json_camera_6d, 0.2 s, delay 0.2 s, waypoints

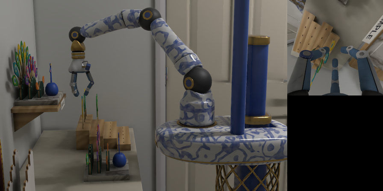R -280 -12 1856, 3 99 10, -100 3 -7, 35, tips 0 -25 146, 22 13 147, -22 12 146. Base. Camera 1394, -1 -98 -20
{"arm": {"position": [-0.280, -0.012, 1.856], "rotation": [0.077, 0.097, -0.992, -0.997, 0.035, -0.074], "gripper": 0.035, "thumb": [0.000, -0.025, 0.146], "index": [0.022, 0.013, 0.147], "middle": [-0.022, 0.012, 0.146]}, "base": [0.000, 0.000, 0.000]}

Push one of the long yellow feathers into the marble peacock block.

{"arm": {"position": [-0.277, 0.019, 1.860], "rotation": [0.076, 0.112, -0.991, -0.997, 0.038, -0.073], "gripper": 0.025, "thumb": [0.000, -0.021, 0.146], "index": [0.018, 0.011, 0.147], "middle": [-0.018, 0.010, 0.146]}, "base": [0.000, 0.000, 0.000]}
